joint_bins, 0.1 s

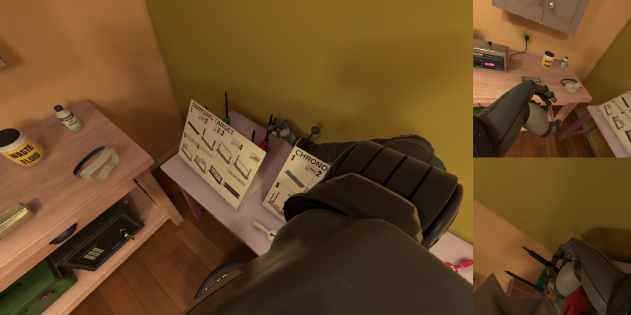R joints -13 64 -31 70 58 48 102, 465 -520 129, 76 65 -1, 65 -76 -3, 0, tips 20 36 105, 19 55 108, 6 45 63, -10 43 56, -22 42 51. L joints 19 104 -57 121 48 13 97, 427 332 277, 20 -79 -58, -97 -25 1, 38, tips 15 -20 124, 24 -73 126, 6 -73 125, -10 -40 66, -21 -39 59. Torso joints 770. Base. Head -40 54. Camera 104 -46 710, 45 -38 -81, -64 -76 0

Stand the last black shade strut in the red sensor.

128 128 128 128 128 128 128 0 128 128 128 128 128 128 128 128 128 128 128 128 128 128 128 128 128 128 128 128 128 128 101 128 128 128 128 128 128 128 128 128 128 128 128 128 128 128 128 128 128 128 128 128
